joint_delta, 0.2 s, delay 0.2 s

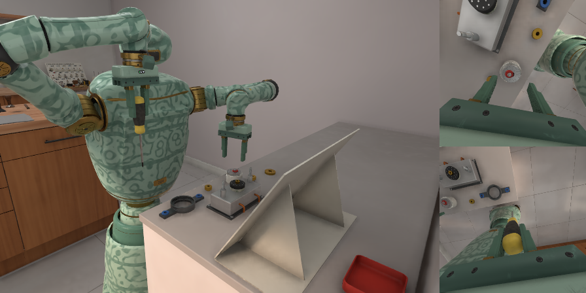R joints 151 45 -90 124 -84 122 -142, 317 -166 296, -1 0 -100, 5 -100 0, 29. L joints 115 47 -93 132 134 -108 42, 388 165 101, 0 -1 -100, -97 -22 0, 64. Torso joints 226. Base. Camera 960 -549 447, -63 70 -32, 74 67 2

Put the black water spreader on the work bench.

R500500500500500500499490 L546397509364570473482500 B500500500
